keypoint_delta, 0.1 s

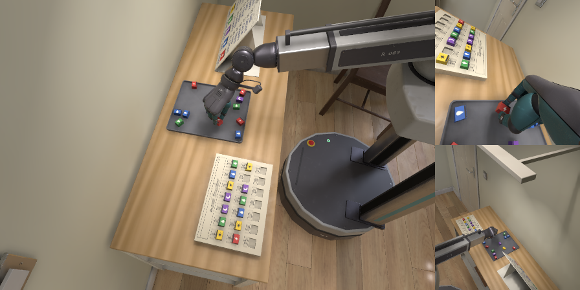R 13 780 542, 0 100 1, -74 0 -67, 0, tips 15 33 122, 16 63 122, 7 32 70, -8 29 64, -17 31 56. Base. Camera 855, 1 87 49, 100 -1 0

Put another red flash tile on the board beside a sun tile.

R519500461503501498499501503t501514495i502487496m500500500r500500499l500500501
